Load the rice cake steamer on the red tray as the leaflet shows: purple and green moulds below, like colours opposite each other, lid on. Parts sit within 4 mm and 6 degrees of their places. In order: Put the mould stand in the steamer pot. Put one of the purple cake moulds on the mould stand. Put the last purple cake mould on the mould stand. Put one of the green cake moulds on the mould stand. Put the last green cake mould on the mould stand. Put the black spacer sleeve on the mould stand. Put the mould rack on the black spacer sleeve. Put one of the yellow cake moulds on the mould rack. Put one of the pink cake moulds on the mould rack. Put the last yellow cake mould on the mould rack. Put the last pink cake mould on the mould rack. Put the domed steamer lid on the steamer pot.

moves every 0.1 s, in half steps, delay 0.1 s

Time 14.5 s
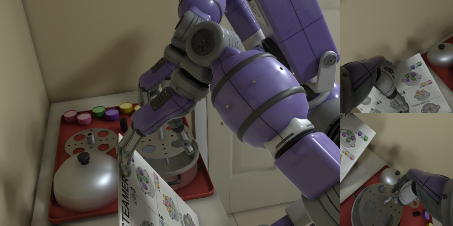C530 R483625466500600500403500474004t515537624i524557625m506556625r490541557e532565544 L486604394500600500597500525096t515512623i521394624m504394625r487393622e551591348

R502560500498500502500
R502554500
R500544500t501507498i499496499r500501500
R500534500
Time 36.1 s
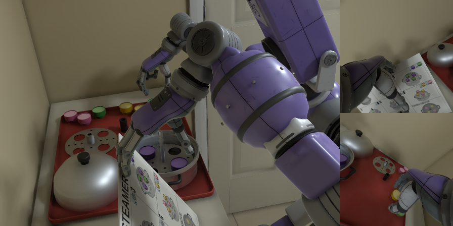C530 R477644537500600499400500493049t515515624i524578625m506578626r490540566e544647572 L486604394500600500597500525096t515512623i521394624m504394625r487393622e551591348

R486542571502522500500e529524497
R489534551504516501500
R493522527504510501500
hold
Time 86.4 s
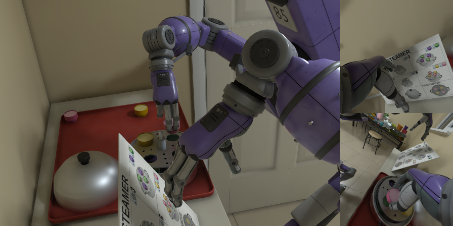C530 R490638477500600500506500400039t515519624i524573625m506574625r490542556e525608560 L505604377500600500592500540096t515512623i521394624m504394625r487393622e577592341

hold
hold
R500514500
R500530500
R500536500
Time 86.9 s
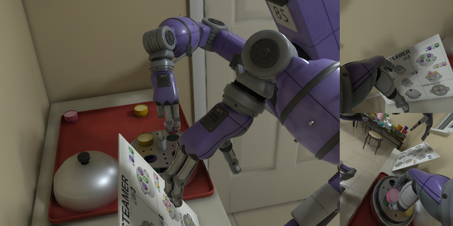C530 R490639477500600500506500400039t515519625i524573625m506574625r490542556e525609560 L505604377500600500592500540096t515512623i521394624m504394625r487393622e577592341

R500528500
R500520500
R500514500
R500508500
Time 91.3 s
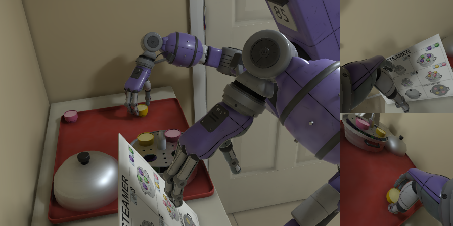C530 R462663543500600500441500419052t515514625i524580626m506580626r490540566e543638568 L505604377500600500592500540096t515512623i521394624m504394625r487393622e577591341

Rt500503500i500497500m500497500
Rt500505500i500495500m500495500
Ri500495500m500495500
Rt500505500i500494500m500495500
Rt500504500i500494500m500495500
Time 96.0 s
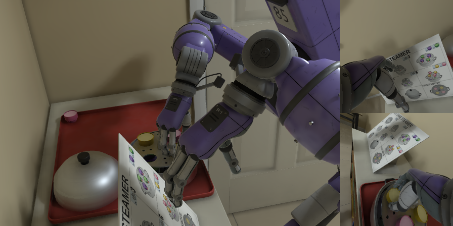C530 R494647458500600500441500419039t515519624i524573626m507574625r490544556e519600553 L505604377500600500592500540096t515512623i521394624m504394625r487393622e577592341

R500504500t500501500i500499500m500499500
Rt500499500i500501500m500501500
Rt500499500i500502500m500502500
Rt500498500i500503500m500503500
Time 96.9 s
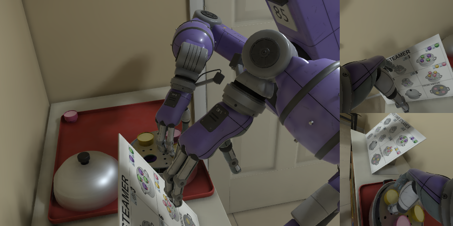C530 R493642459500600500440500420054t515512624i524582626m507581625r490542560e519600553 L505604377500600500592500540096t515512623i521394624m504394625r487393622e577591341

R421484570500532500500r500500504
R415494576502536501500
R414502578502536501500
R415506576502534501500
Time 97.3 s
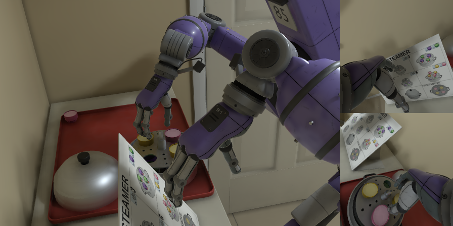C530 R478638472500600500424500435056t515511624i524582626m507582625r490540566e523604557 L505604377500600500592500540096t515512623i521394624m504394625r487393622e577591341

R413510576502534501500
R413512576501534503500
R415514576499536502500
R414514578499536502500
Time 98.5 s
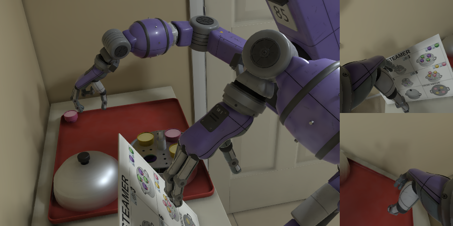C530 R425647520501600500400501504056t515511624i524582626m507582625r490541566e517604552 L505604377500600500592500540096t515512623i521394624m504394625r487393622e577591341

R416522573501534503500
R420522568501532503500
R432520555501526503500
R451516538501520503500
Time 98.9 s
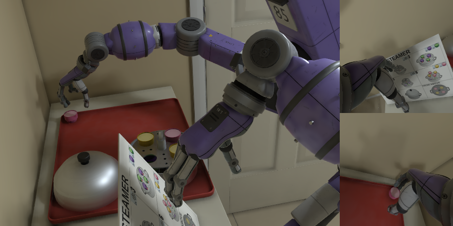C530 R408651536501600499404501528056t515511624i524582626m507582625r490541566e506603539 L505604377500600500592500540096t515512623i521394624m504394625r487393622e577591341

R472510520
hold
hold
R498500499502500501500
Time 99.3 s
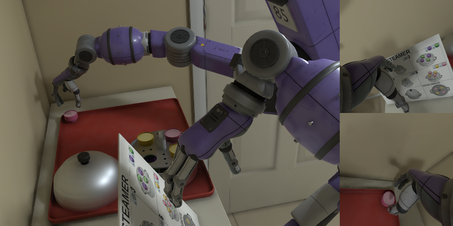C530 R402654541500600499407500536056t515511624i524582626m507582625r490541566e500606530 L505604377500600500592500540096t515512623i521394624m504394625r487393622e577591341

hold
hold
R498518499t500502500i499498500m500498500
R496536499t500505500
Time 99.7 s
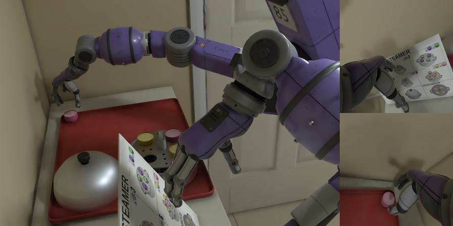C530 R402654541500600500407500536056t515511624i524582626m507582625r490541566e499606530 L505604377500600500592500540096t515512623i521394624m504394625r487393622e577591341

R496544499t500502500i500498500
R498536499
R500526500
R502518501
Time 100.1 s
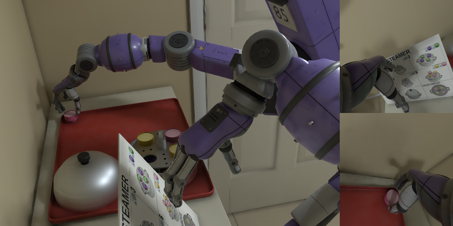C530 R401661541500600500407500536051t515514624i524580626m507580625r490541566e499609530 L505604377500600500592500540096t515512623i521394624m504394625r487393622e577591341

R499510502
hold
hold
hold
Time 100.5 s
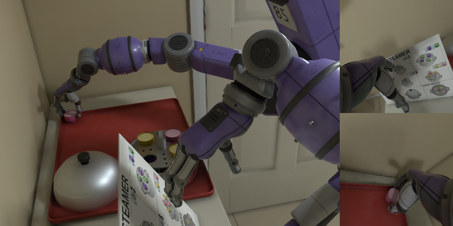C530 R401664541500600500407500536052t515514624i524580626m507580625r490541566e499611530 L505604377500600500592500540096t515512623i521394624m504394625r487393622e577591341

Rt500502500i500497500m500497500
Rt500504500i500495500m500495500
Rt500504500i500495500m500495500
Rt499504500i500494500m500495500
Rt499504500i500494500m500495500
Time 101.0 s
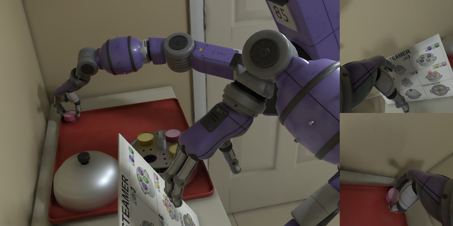C530 R401664541500600500407500536043t516517624i524575626m507575625r490541566e499611530 L505604377500600500592500540096t515512623i521394624m504394625r487393622e577591341

Rt500499500i500499500m500495500
Rt500502500i499498500m500499500
Rt501507499i499497499m500499499r500500499
Rt501512498i499494499m500497499r500500497
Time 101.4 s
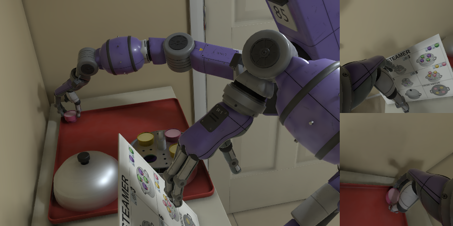C530 R401664541500600500407500536041t515517625i524573626m507573625r490541566e499611530 L505604377500600500592500540096t515512623i521394624m504394625r487393622e577591341

Rt501509499i500496499m500497499
R503496499t500509499i500494499m500496499r500500497
R506478496500496500500r500500497
R510458489500494500500
R528446467498488499500t501510499r500500497
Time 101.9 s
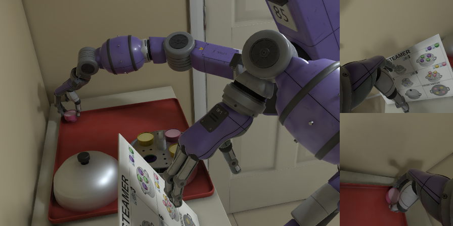C530 R401662541500600500407500536039t515518624i524573626m507572625r490541562e499609531 L505604377500600500592500540096t515512623i521394624m504394625r487393622e577591341

R546446446500484500500
R559450432500480500500i499494499m499495499r500501497e547474561
R566458425501478498500t501511498i499493499
R566466423499480497500t502512498r500501498
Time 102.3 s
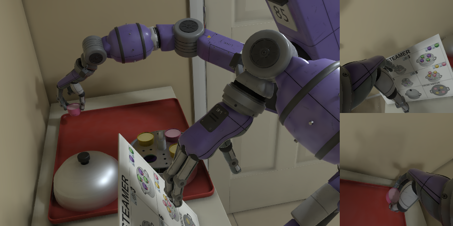C530 R410651531499600500403499525039t515518625i524572626m507572625r490541558e507602541 L506604377500600500592500540096t515512623i521394624m504394625r487393622e577591341

R570470420499480497500r500501498
R570474418499480497500r500501499
R570476420499478497500t501512498r500501499
R570478418499478497500
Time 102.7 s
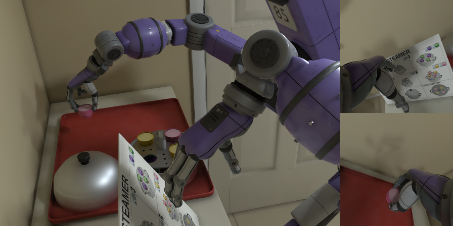C530 R423645515500600500401500511039t515518624i524572626m506572625r490542556e514601549 L505604377500600500592500540096t515512623i521394624m504394625r487393622e577591341

R572478419499478497500
R570482420500480500500
R570482418500480500500
R570486418499480497500
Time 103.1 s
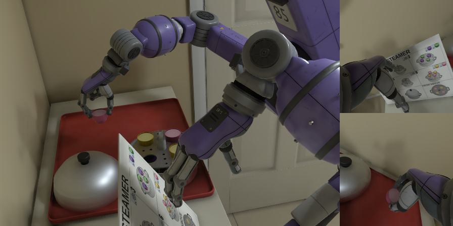C530 R438640498499600500400499496039t515518624i524572626m506572625r490543555e517600551 L505604377500600500592500540096t515512623i521394624m504394625r487393622e577591341

R570486418499480497500e495488490
R570488418499478497500
R571490417501478498500
R568492418501480498500
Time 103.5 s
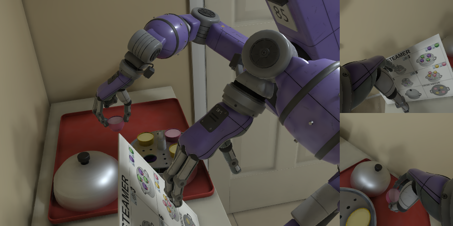C530 R453637481500600500402500481039t515518624i524572626m506572625r490543555e517597550 L505604377500600500592500540096t515512623i521394624m504394625r487393622e577592341

R570494418499480497500
R567498422498480499500
R562504430498482499500e486478468
R549512445498486499500e486488474
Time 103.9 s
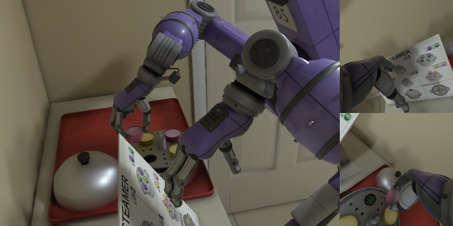C530 R467636464500600500406500467039t515518624i524572626m506572625r490543555e515590544 L505604377500600500592500540096t515512623i521394624m504394625r487393622e577591341

R533516460501488498500
R515512480t500512498
hold
R500500500498500499500
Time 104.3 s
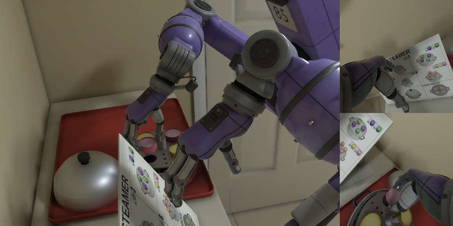C530 R475639455500600501409501460039t515519624i524572626m506572625r490543555e512588539 L505604377500600500592500540096t515512623i521394624m504394625r487393622e577592341

R499500502
R499502502
R499514502
R498528499
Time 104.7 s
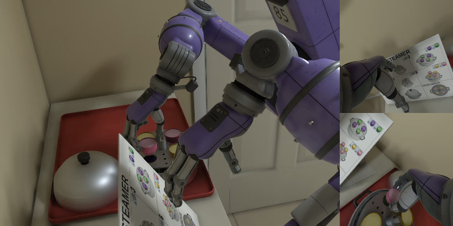C530 R475639455501600500409501460039t514519624i524572626m506572625r490543555e512588540 L505604377500600500592500540096t515512623i521394624m504394625r487393622e577592341

R498534499
R500530500
R500522500
R499514502
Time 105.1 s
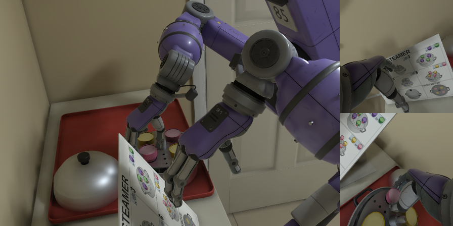C530 R474645455501600500409501460039t514519624i524572626m506572625r490543555e511590540 L505604377500600500592500540096t515512623i521394624m504394625r487393622e577592341

R499508502
R500502500
hold
hold
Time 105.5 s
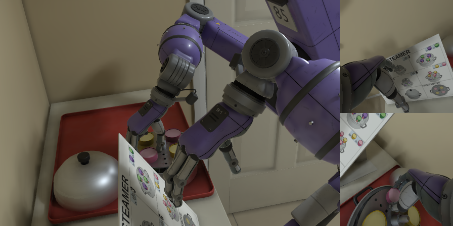C530 R474647455501600500409501460039t514519624i524572626m506572625r490543555e511591540 L505604377500600500592500540096t515512623i521394624m504394625r487393622e577592341

R500502500t500506499i499496499m500497499
R500504500t499500500i500499500m500499500
Rt500499500i500501500m500501500
Rt500499500i500502500m500502500
Rt500499500i500503500m500503500
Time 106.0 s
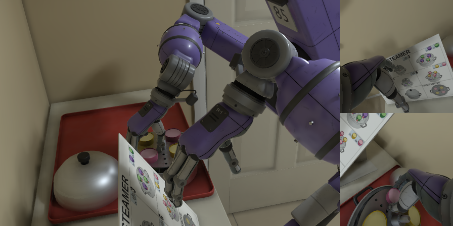C530 R474647455501600500409501460042t514516625i524573626m506573626r490543555e511591540 L505604377500600500592500540096t515512623i521394624m504394625r487393622e577592341

R500496500t500498500i500503500m500503500
R500476500t501493500i500509500m500508500r500498504
R496454499t501495500i500507500r500499505
R479434499r500499506
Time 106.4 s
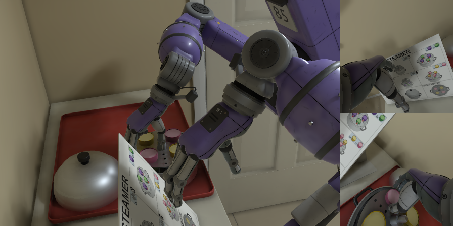C530 R474644455501600500409501460053t514512625i524580626m506579626r490542558e511590540 L505604377500600500592500540096t515512623i521394624m504394625r487393622e577592341

R458426498r500499506
R431438497r500499505e493486478
R408458496e481496470
R398484497
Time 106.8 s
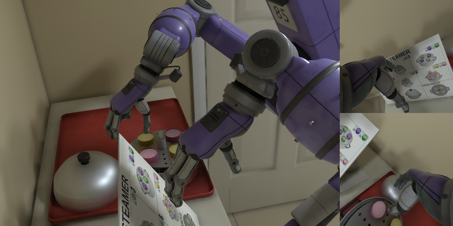C530 R463631455501600500409501460057t515511624i524582626m506582626r490541565e512586537 L506604377500600500592500540096t515512623i521394624m504394625r487393622e577592341

R393500497r500500501
R399514497
R408524498
R427530498
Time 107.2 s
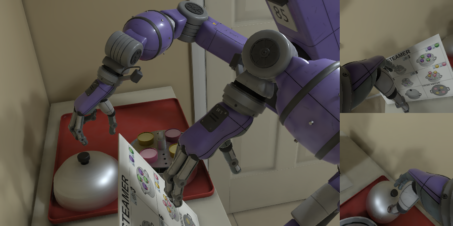C530 R442631454502600500409502459057t515511624i524582626m506582626r490541566e506586528 L505604377500600500592500540096t515512623i521394624m504394625r487393622e577592341

R449528500499502504500
R475516500
R492506499
hold
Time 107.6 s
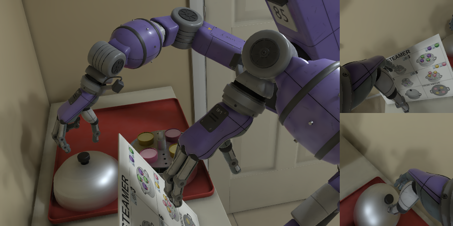C530 R433635454500600500408500460057t515511624i524582626m506582626r490541566e502589523 L505604377500600500592500540096t515512623i521394624m504394625r487393622e577592341

hold
R500518500502500501500t500503500i500498500m500497500
R501536498502498501500t500505500i500495500m500495500
R499542497m500495500
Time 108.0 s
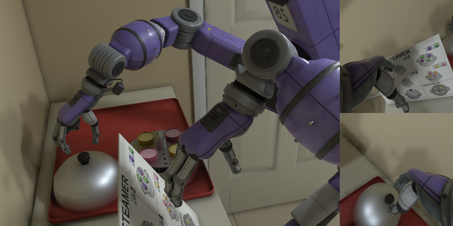C530 R433638454500600501408500460054t515512625i524581626m506581626r490541566e502589523 L506604377500600500592500540096t515512623i521394624m504394625r487393622e577591341

R501538498t500504500i500495500m500496500
R500528500t500501500i500498500m500499500
R500520500t500505499i499496499m500497499r500500499
R500508500t500501500i500499500m500499500r500499500
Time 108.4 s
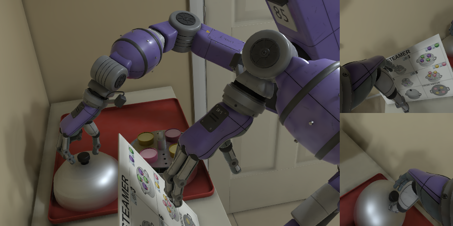C530 R433645454500600501409500459045t515516625i524576626m506576625r490541566e501592523 L505604377500600500592500540096t515512623i521394624m504394625r487393622e577592341

Rt500502500i500498500m500498500
Ri500501500m501500500r500500501
hold
Rt500502500i500497500m500497500
Rt500505500i500495500m500495500
Ri500495500
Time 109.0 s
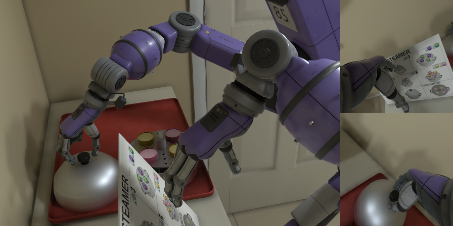C530 R433645454500600501409500459040t515519624i524574625m507574625r490540567e501592523 L505604377500600500592500540096t515512623i521394624m504394625r487393622e577592341

Rt500504500i500495500m500495500
Rt500504500i500495500m500495500
Rt500504500i500495500m500495500
Rt500504500i500495500m500495500
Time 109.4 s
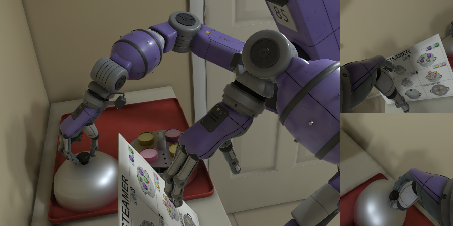C530 R433645454500600501409500459028t515524624i524568625m506568625r490540567e501592523 L505604377500600500592500540096t515512623i521394624m504394625r487393622e577592341

Rt500503499i500499499m500499499r500500499
Rt500509498i499496499m500496498r500500498
Rt501516496i499494498m499494497r500500497
R500496500t501517495i499492498m499492497r500500497
R500474500t501517495i499492498m499491497r500500497
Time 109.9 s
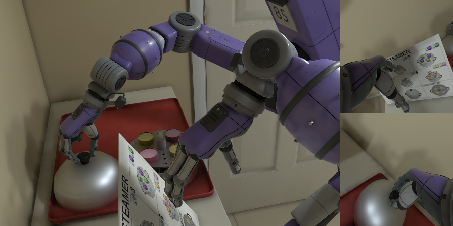C530 R433645454500600501409500459024t515526624i524565625m506566625r490540565e501592523 L505604377500600500592500540096t515512623i521394624m504394625r487393622e577592341

R500446500m500491497r500500497
R500414500i499491498r500500497
R502396501r500500497e508472488
R510390501
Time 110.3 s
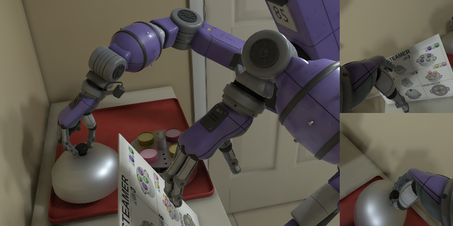C530 R433635454500600500409500459023t515527624i524565625m506566625r490540561e502589523 L505604377500600500592500540096t515512623i521394624m504394625r487393622e577592341

R521394505r500501497
R549408511
R578424518
R595448524r500501499
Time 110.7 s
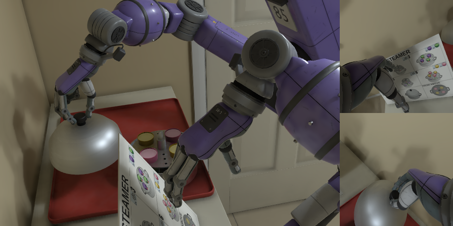C530 R438614455500600500409500459023t515527624i524565626m506566625r490541557e506582522 L505604377500600500592500540096t515512623i521394624m504394625r487393622e577591341

R603466527
R609480529
R609492529e536508557
R607504528e531516553
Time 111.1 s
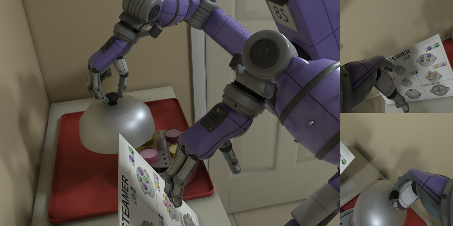C530 R459606460499600500409499459023t515527624i524565626m506566625r490542556e515579534 L505604377500600500592500540096t515512623i521394624m504394625r487393622e577591341

R599514526
R578520518
R555522513
R529516508
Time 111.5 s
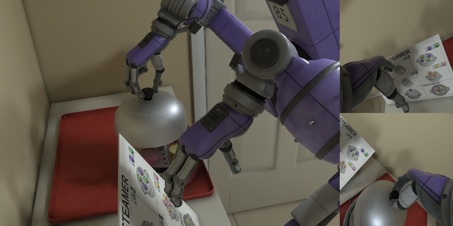C530 R479608465499600500409499459023t515527624i524565626m506566625r490542556e521582545 L506604377500600500592500540096t515512623i521394624m504394625r487393622e577591341

hold
hold
hold
R501516498499500497500
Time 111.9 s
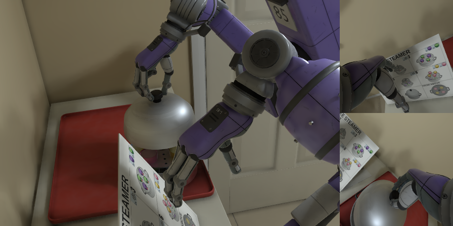C530 R483610466500600500409500459023t515527624i524565626m506566625r490542556e522583547 L505604377500600500592500540096t515512623i521394624m504394625r487393622e577591341

R500536500497500497500
R500550500496500499500
R500554500
R500552500
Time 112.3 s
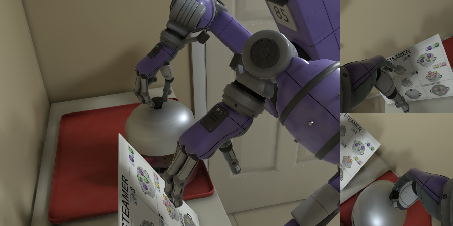C530 R483616466501600499409500459023t515527624i524565626m506566625r490542556e522586548 L505604377500600500592500540096t515512623i521394624m504394625r487393622e577591341

R500546500t502516496i498491497r500501499
R500538500
R500530500
R500522500
